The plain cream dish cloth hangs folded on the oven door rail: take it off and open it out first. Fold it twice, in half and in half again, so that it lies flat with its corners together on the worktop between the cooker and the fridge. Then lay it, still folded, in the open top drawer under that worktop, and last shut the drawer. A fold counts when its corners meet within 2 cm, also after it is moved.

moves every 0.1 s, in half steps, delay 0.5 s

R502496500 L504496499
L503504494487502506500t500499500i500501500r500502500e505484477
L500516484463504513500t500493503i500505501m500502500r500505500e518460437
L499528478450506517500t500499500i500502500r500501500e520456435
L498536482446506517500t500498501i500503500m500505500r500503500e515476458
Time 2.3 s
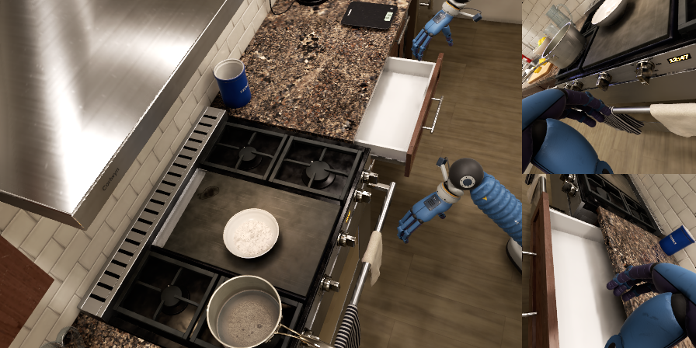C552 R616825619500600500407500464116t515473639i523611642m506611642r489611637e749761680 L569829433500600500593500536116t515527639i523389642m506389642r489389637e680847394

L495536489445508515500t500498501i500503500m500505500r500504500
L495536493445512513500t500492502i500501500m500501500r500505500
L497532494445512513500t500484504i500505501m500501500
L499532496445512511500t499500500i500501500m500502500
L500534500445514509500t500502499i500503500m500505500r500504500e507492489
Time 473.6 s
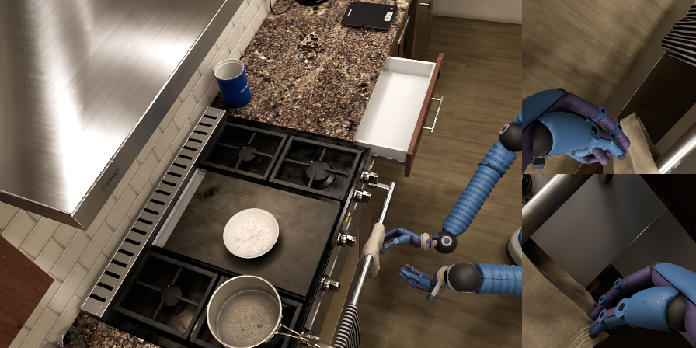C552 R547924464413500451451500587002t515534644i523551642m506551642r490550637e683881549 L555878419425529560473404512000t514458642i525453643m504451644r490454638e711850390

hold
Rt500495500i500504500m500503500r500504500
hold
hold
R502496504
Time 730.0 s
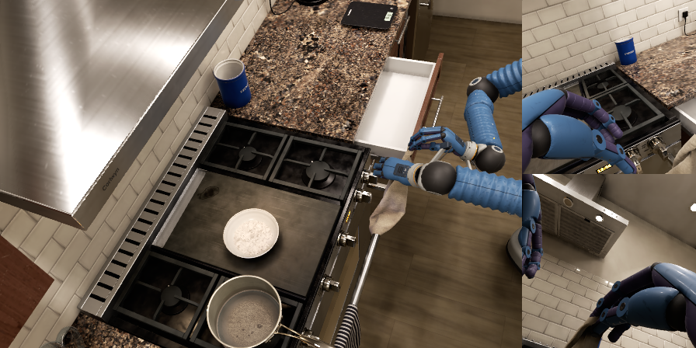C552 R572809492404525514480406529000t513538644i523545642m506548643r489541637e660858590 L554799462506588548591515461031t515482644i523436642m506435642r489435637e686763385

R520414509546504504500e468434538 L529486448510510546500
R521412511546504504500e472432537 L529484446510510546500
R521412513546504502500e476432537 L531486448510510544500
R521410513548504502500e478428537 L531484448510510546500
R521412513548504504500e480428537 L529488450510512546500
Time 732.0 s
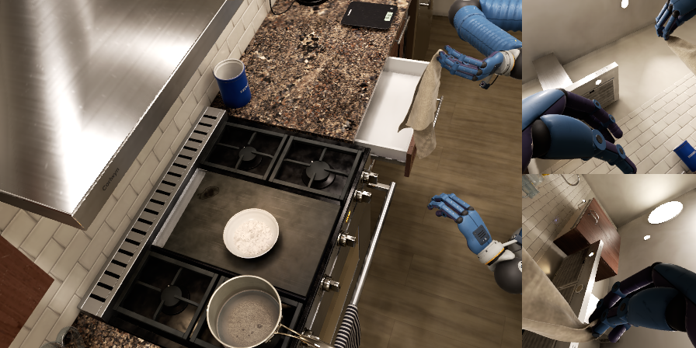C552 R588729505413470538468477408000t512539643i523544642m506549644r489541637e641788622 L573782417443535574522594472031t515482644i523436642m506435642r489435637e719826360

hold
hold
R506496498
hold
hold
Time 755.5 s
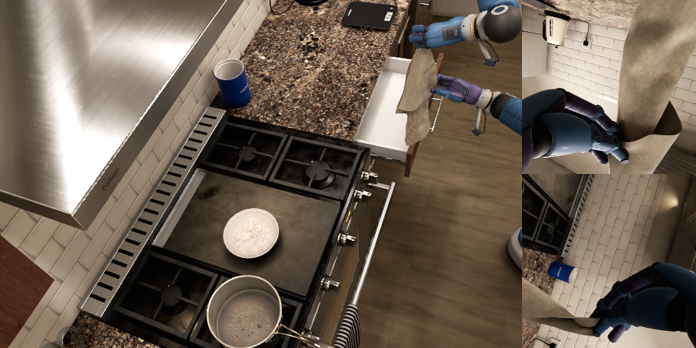C552 R578728525474552581404493474000t511540643i523544642m506549644r489541637e646718605 L591783526417449477536483408000t515464644i522451641m505449641r490454637e677752410

Lm499509497r500501500
hold
hold
Lt502474496i496512495m500509496r500501500
hold
Li497512494
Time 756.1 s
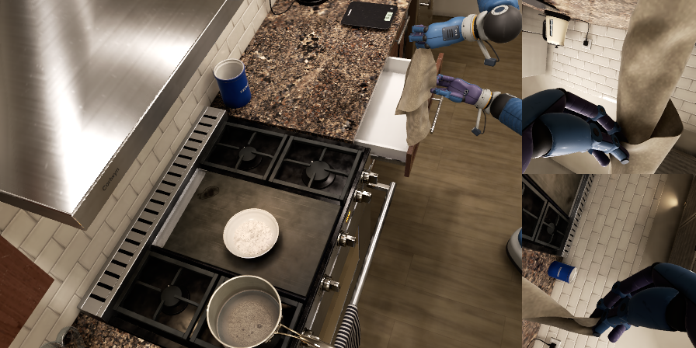C552 R578728525474552581404493474000t511540643i523544642m506549644r489541637e646718605 L591783526417449477536483408000t515464643i524452642m507450642r490456637e677752410

hold
hold
hold
hold
hold
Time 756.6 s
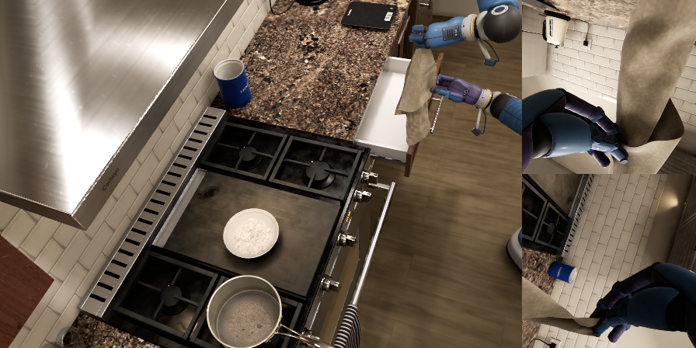C552 R578728525474552581404493474000t511540643i523544642m506549644r489541637e646718605 L591783526417449477536483408000t514463644i522453642m506450643r490458637e677752410

hold
hold
hold
hold
R487492511502488500500 L498486500508514496500
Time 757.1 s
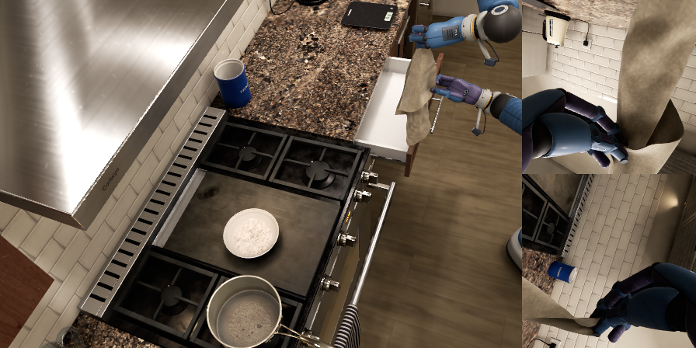C552 R578728525474552581404493474000t511540643i523544642m506549644r489541637e646718605 L591783526417449477536483408000t514463644i523453642m506450643r490458637e677752410

R469490524502476500500e512514545 L492476500516528493500
R461490530500470500500 L488472499520532493500
R461490530498470500500 L488472499520532493500
R459490530498470500500 L488468499516530491500
R457488530498470498500 L486466499511530485500
R454488534498470498500 L486458501507526478500
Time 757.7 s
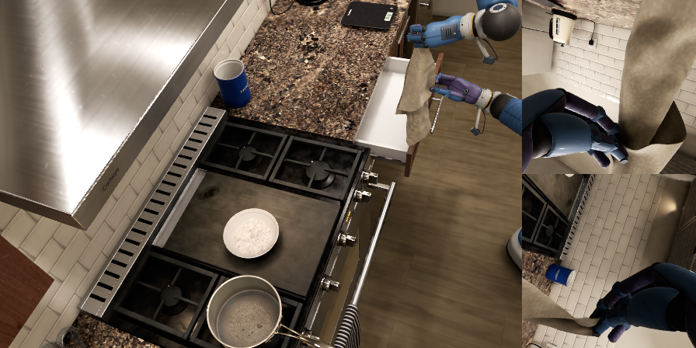C552 R575728526469552580405494468000t511539643i523544642m506549644r489541637e646718607 L590782526414452481529486405000t514463644i523453642m506450643r490458637e678752409

R452488537496470496500e517530549 L484452499501524472500
R450486537494470496500e516528545 L486448503496524470500
R450486537494470496500e514530541 L484450501496522470500
R448488537494470494500 L482448501496522468500
R446490537494470494500 L480450503496522468500e512456501
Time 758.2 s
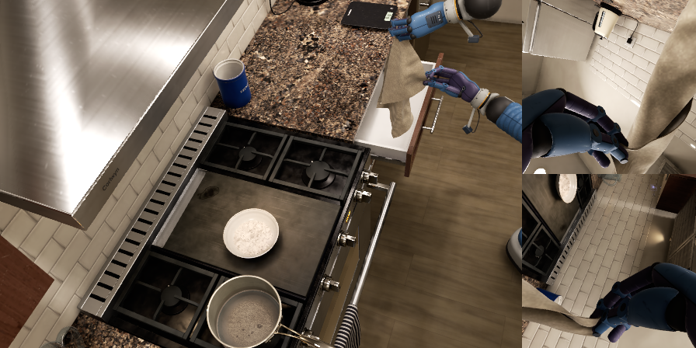C552 R562726534449553568418494443000t511539643i523544642m506549644r489541637e651724621 L586775527407464500501499400000t514463644i523453642m506450643r490458637e681754397

R444494537490472495500 L478448503498520468500e507460512
R444498537484476493500 L474448507498518468500e501472518
R442502537478478491500 L470446510496516468500
R438506537473480489500 L466446510496514468500
R436506537473480489500 L466446510498514466500e474526537
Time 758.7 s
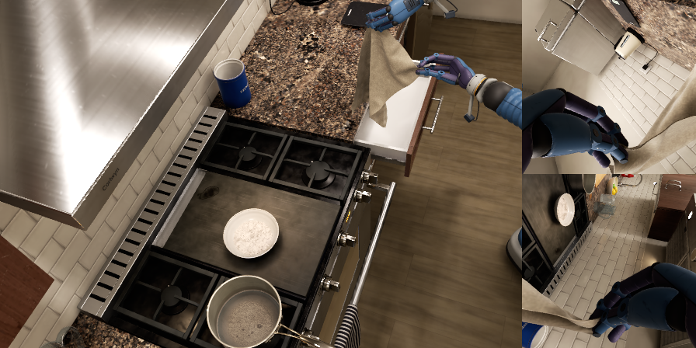C552 R546724543436559549436494423000t511539643i523543642m506549644r489541637e655731633 L580764529402492520480499402000t514463644i523454642m506450643r490458637e687741392

R438508533475480489500 L466450510498514466500e470534544
R445510529475482489500 L466454508498512470500e467534554
R455512524476486491500 L471460512499510472500e467530562
R461518524478492491500 L473466511497506474500e469524568
R465520522480494491500 L473468511497504474500e474510575
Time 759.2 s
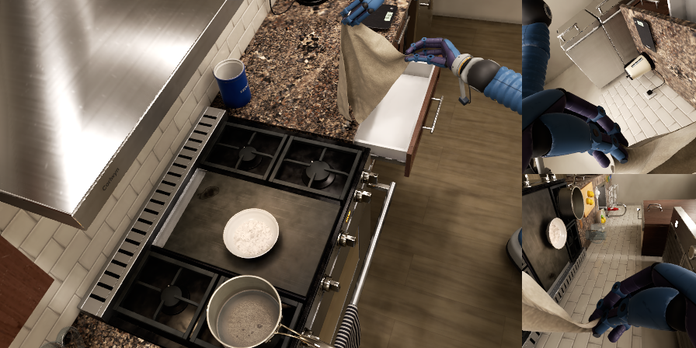C552 R529726552434571523453484413000t511539643i523543642m506549644r489541637e655738638 L572752533409521535466505406000t514463644i523454641m506450643r490458637e688731396

R467520520480494491500 L472472509497504474500e478496583
R467524518482494491500 L472470509497504476500e479496591
R465524518482494491500 L473470511497502476500e477504601
R467522516482494493500 L475472511497502476500e478514609
R483512511488496497500 L486482505499502486500
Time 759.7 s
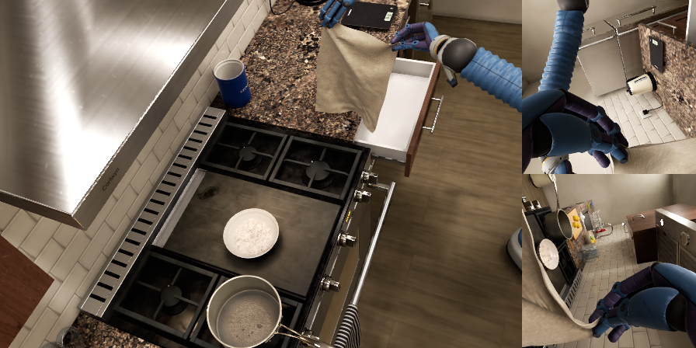C552 R515732559440580497462468413000t511539643i522543642m506549644r489541637e652745635 L563744537422546542460513409000t514463644i523454641m506450643r490458637e682736408

R498500502 L498492500500500496500
hold
L508494496
hold
hold
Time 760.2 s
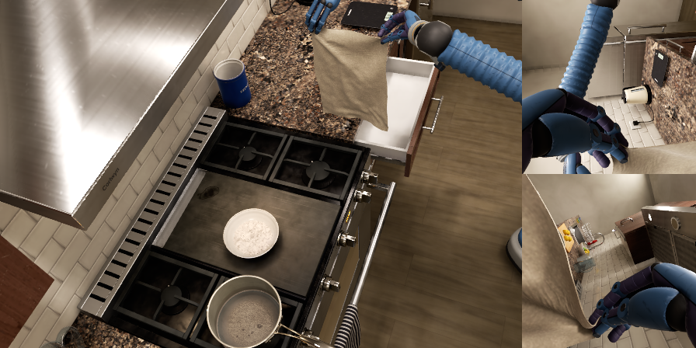C552 R505739563447583480463457418000t511539643i522543642m506549644r489541637e647750630 L555739540436564542460520410000t514463644i523454641m506450643r490458637e677735429

L502498502
R502496498500500498500
hold
hold
hold
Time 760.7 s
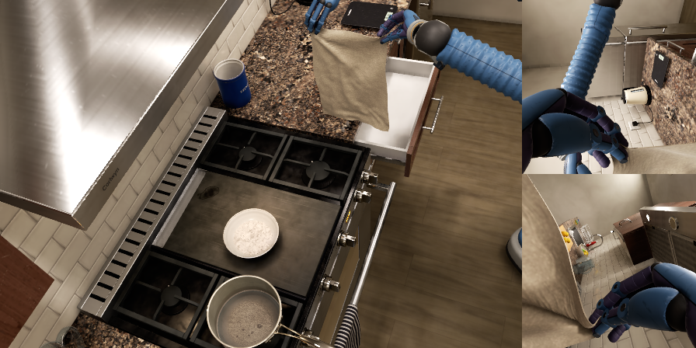C552 R505739563447582479464456418000t511539643i522543642m506549644r489541637e647751630 L555738539436565542461520410000t514462644i523454641m506450643r490458637e677735431

hold
hold
hold
R504496498
hold
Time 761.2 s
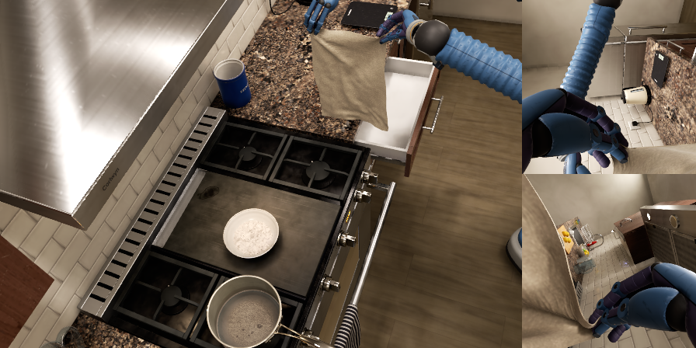C552 R505739563448583479463456418000t511539643i522543642m506549644r489541637e646751629 L555739540436565542461520410000t514462644i523454641m506450643r490458637e677735431

hold
hold
hold
hold
hold
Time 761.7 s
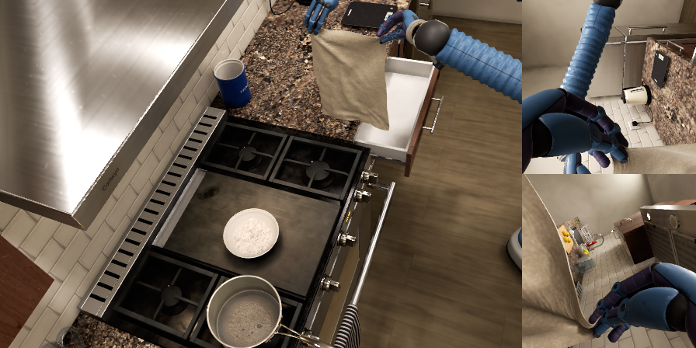C552 R505739563448583479463456418000t511539643i522543642m506549644r489541637e646751629 L555739540436565542461520410000t514462644i523454641m506450643r490458637e677735432

hold
hold
hold
hold
hold
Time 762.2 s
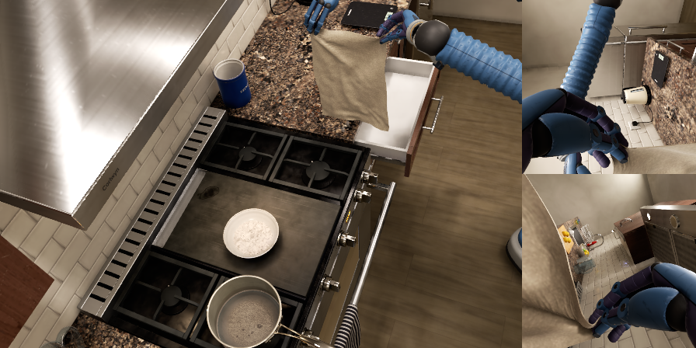C552 R505739563448583479463456418000t511539643i522543642m506549644r489541637e646751629 L555739540436565542461520410000t514462644i523454641m506450643r490458637e677735431

hold
hold
hold
hold
hold
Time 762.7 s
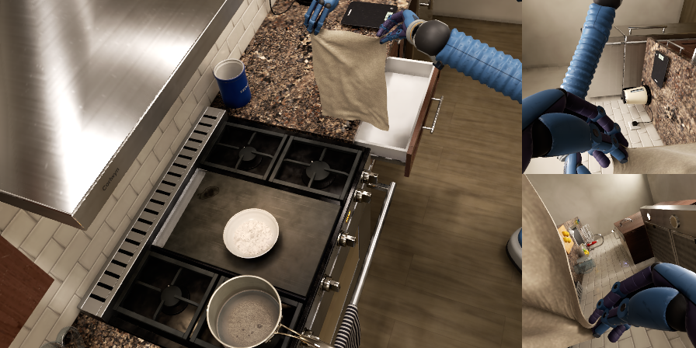C552 R505739563448583479463456418000t511539643i522543642m506549644r489541637e646751629 L555739540436565542461520410000t514462644i523454641m506450643r490458637e677735431

R506492498
Re491508488 L506494498e495512528
Re491514484 Le494516530
R504496500e487520481 Le494524534
Re487520479 L504490500e496524536
Re487526479 Le494528538
Re487524479 Le496526538
Re487522479 L506494498e496526536
R506494498e487522479 L506496498e496524534
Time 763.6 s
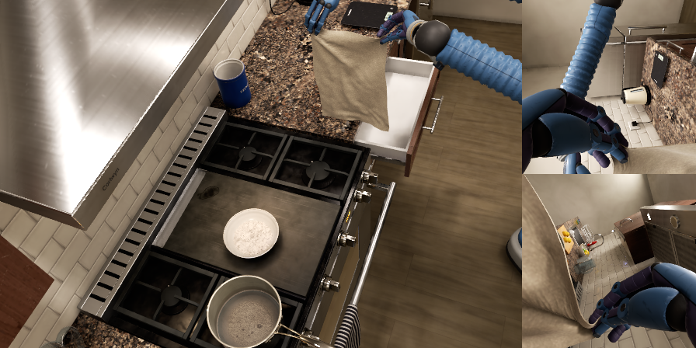C552 R505740563448583479463456418000t511539643i522543642m506549644r489541637e646752629 L555739540436565542461520410000t514462644i523454641m506450643r490458637e677736432

R504494496e489518483 Le494520532
Re489514485 L506496498
hold
hold
hold
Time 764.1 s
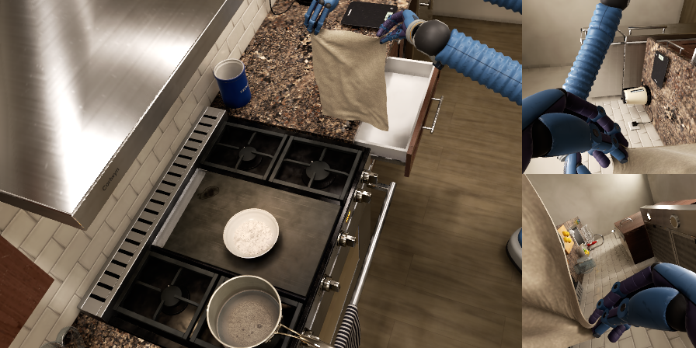C552 R505739563448583479463456418000t511539643i522543642m506549644r489541637e644757626 L555739540436565542461520410000t514462644i523454641m506450643r490458637e677741435

hold
hold
hold
hold
hold
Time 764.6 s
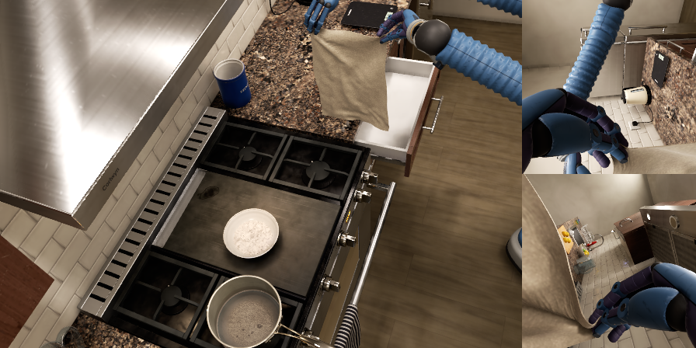C552 R505739563448583479463456418000t511539643i522543642m506549644r489541637e644759624 L555738540436565542461520410000t514462644i523454641m506450643r490458637e677743436

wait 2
R502496498 L502498498
R486502495502500500500 L486504495504500502500
R465508490 L471510489508500502500
R455514486504500500500 L461516484508498502500
R455514486506500502500 L461516486508498504500
R457508488 L463512488510498505500
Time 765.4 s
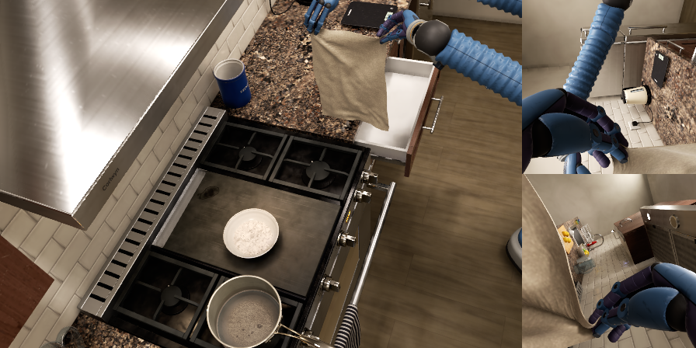C552 R505739563448583479463456418000t511539643i522543642m506549644r489541637e644759624 L555739540436565542461520410000t514462644i523454641m506450643r490458637e677743436

R461506490504500502500 L469512490510498503500
R466512494504502500500 L473518489508498504500
R472518497504502500500 L480520495506498504500
R484526505 L488526505
R499530514 L501532516502500500500
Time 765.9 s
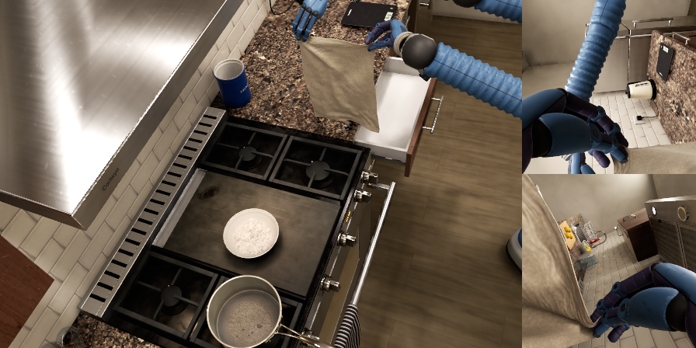C552 R494743561448584481464459416000t511539643i522543642m506549644r489541637e638757613 L545742538435560546461525411000t514462644i523454641m506450643r490458637e675749442

R507534528 L513534525500500498500
R514530531502500500500e499522520 L517532525498500498500
R515526529504500500500e503516520 L519526529
R518520533506500500500 L524522533500500498500e497512528
R520518537506500498500 L524520537e498510532
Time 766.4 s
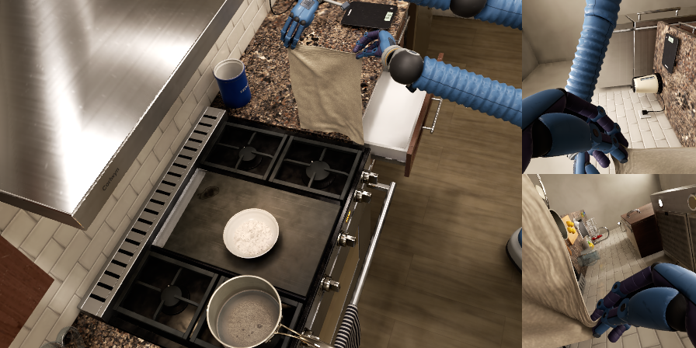C552 R485749561448584484463461416000t511539643i522543642m506549644r489541637e633755597 L537749538433556549461530413000t514462644i523454641m506450643r490458637e673755454

R522516537506500498500 L524516537500502498500e500514538
R522518539504500498500 L524520539500502496500
R520522537504500498500 L524524537502502496500
R520530535 L524528535502502494500
R520526533502500498500 L522526531502500494500
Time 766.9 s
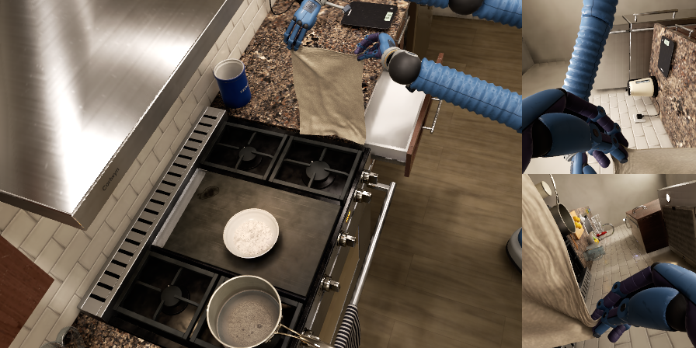C552 R487758570449585487463464414000t511539643i523543642m506549644r489541637e635761608 L539758546435558548462530413000t514462644i523454641m506450643r490458637e672759453

R520524535504500498500 L522524535502500496500
R520524535 L522524531502502496500
R520524533504498500500 L524524533502502496500
R520526533504498498500 L522526531504500496500
R517526527506500498500 L519528529504500498500e500524530
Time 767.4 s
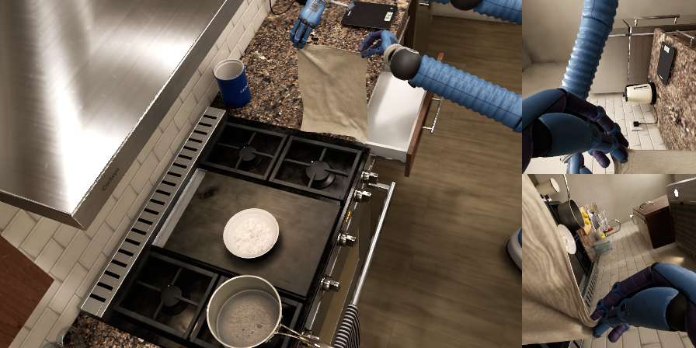C552 R492765581450586490462468413000t511539643i523543642m506549644r489541637e639765619 L544765557438561550462532413000t514462644i523454641m506450643r490458637e671763454

R515528525508500496500 L519528525504502498500e500526530
R515528523510500496500 L519528523506500498500e495530526
R515528523510500496500 L519530523506500498500e495530526
R515526525510500498500 L517528523504500500500
R515534525510500496500 L517534525504500498500
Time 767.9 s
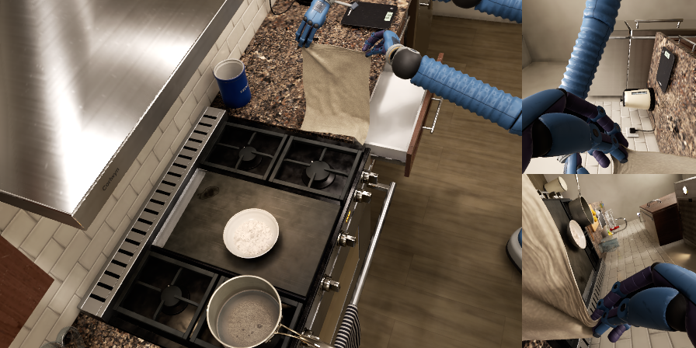C552 R496772590452587492462471412000t511539643i523543642m506549644r489541637e643770628 L548772566441562551463535414000t514462644i523454641m506450643r490458637e670768455

R513526525510500496500 L517528525506500498500
R515528523510500496500 L519528525
R515528523510500496500 L517528523504500500500
R513524521508500498500 L517526523506500498500
R511514513506500498500 L513514513
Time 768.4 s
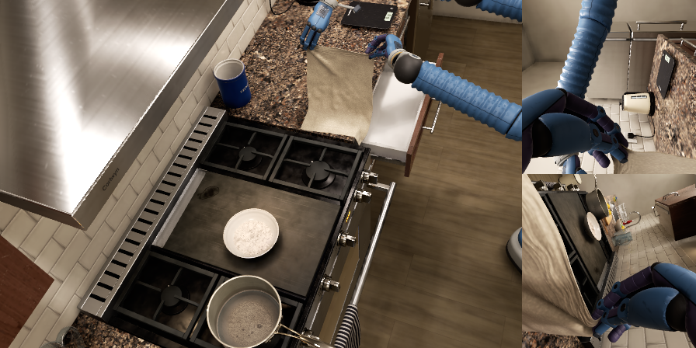C552 R500783598455589501461481410000t511539643i523543642m506549644r489541637e646772633 L552783574442561554463539416000t514462644i523454641m506450643r490458637e669773454

L508502504
L506494498
hold
hold
hold
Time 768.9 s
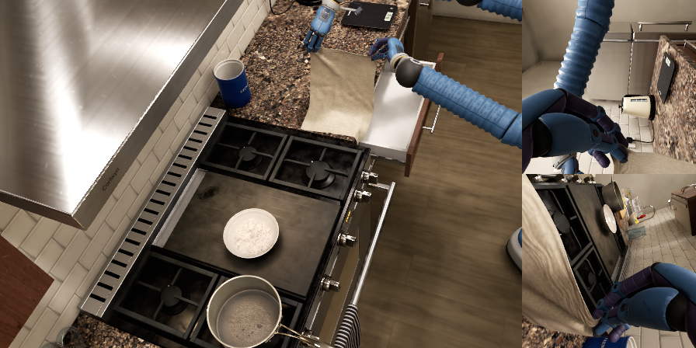C552 R502791605458591507460489409000t511539643i523543642m506549644r489541637e649775637 L555790581443560556464543418000t514462644i523454641m506450643r490458637e669781455

hold
hold
hold
hold
R500480498496500502500e489496485 L502480498498500504500e505488528
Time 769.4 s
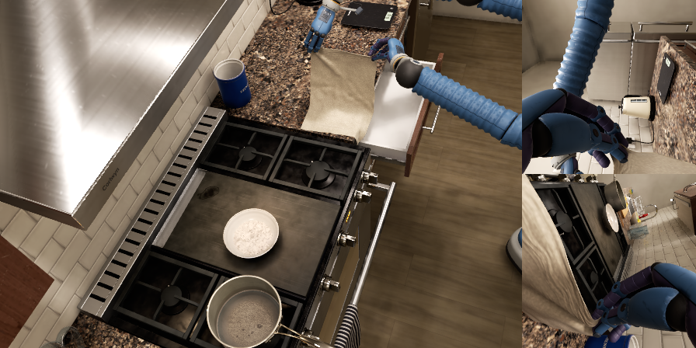C552 R503792606459591508460490409000t511539643i523543642m506549644r489541637e649775637 L555791582443560557464544418000t514462644i523454641m506450643r490458637e669782455

R498464500492500504500e489492483 L500464498498498506500
R498458502490500506500e485494483 L500458498498496508500
R498458502490500504500 L500458500498498508500
R498460504492500504500 L502462502498498508500e504480534
R500466506 L504468506498496508500e505482528
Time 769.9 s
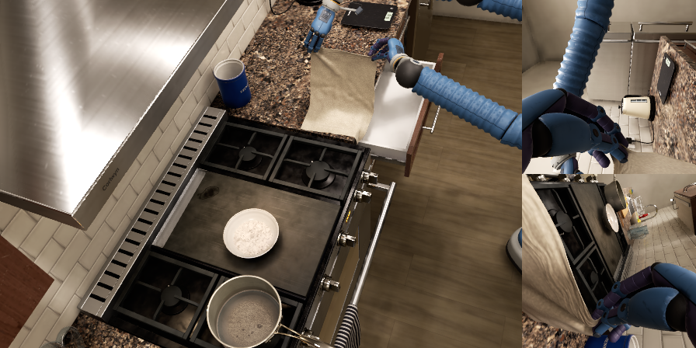C552 R503791606459591508460490409000t511539643i523543642m506549644r489541637e649775637 L555791582443559557464544418000t514462644i523454641m506450643r490458637e669782455

R504476510 L506474508500496506500e503490528
R508480510 L510482509502498504500e501498528
R510504507504500498500 L512506505504500500500
R506522502506500498500 L508522504504502496500
R504530498508500498500 L506530502502502496500
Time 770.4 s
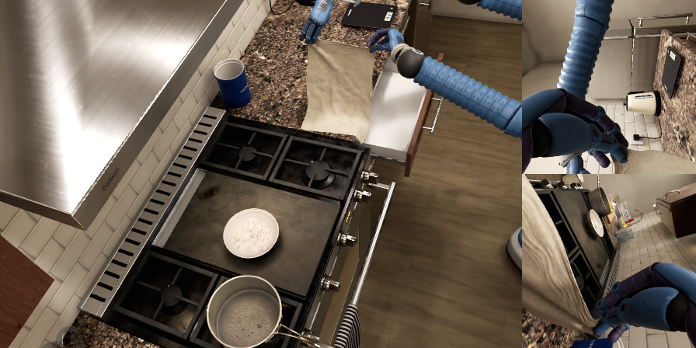C552 R501782606456590501460481410000t511539643i523543642m506549644r489541637e648772636 L554782583438557555463540416000t514462644i523454641m506450643r490458637e669774457

R506532500508500498500 L506532500502502496500
R508530502508500498500 L508530498502502494500e501522524
R508526502508500498500 L508526500502502494500e503516528
R506514500 L508512500e503514526
L506502498e503512526
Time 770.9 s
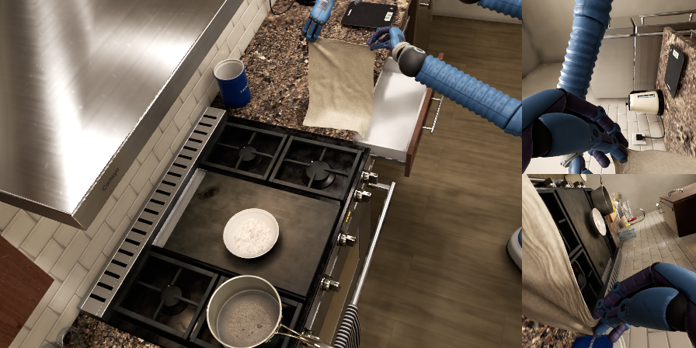C552 R502782608456590503460483410000t511539643i523543642m506549644r489541637e648772636 L554782585437555555463541417000t514462644i523454641m506450644r490458637e670774457

Le503510526
hold
hold
hold
hold
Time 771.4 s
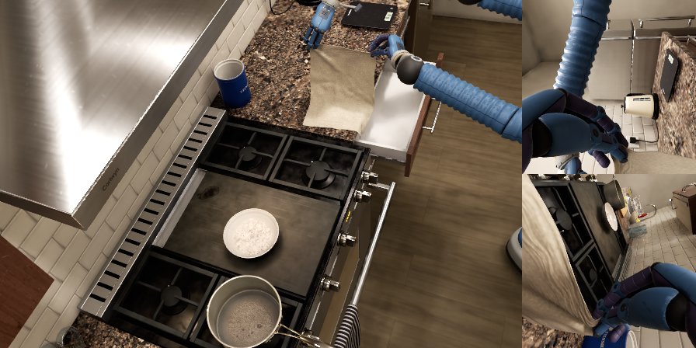C552 R503791609458591508460490409000t511539643i523543642m506549644r489541637e649774638 L555790586440557557464544418000t514462644i523454641m506450644r490458637e669778457

hold
hold
hold
hold
R499478484496500502500 L501480484498500502500
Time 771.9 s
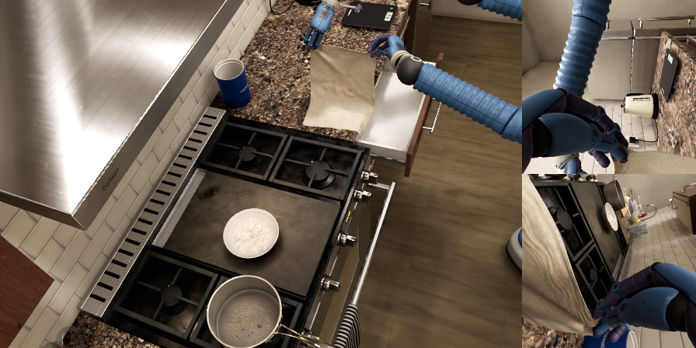C552 R503791609458591508460490409000t511539643i523543642m506549644r489541637e649775638 L555791585440557557464544418000t514462644i523454641m506450644r490458637e669778457

R493460472492500502500 L495464470e503500516
R490452464490500504500 L492454462496500502500e503496518
R492454464490500504500 L492458462496500504500e501488520
R492454466490500504500 L492456466494500504500e505482522
R490452468490500506500 L492456466494498504500e503480520
R490460468490500504500e478490463 L492462464496498502500e501486520
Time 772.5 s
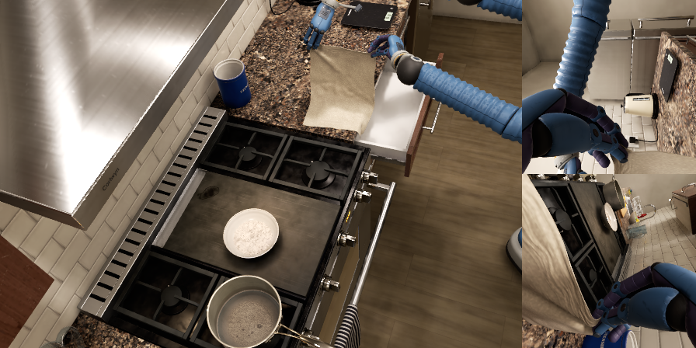C552 R502790608458590507460489409000t511539643i523543642m506549644r489541637e649774637 L555790585440557556463543417000t514462644i523454641m506450644r490458637e669777456

R490454466490500504500 L488456463496500502500e505482524
R492444464490500506500 L492452462496500504500e503478526
R494460464492500504500 L494464464496500504500e505488526
R490460462494500504500 L490462462496498504500
R488456463496500506500 L490460462
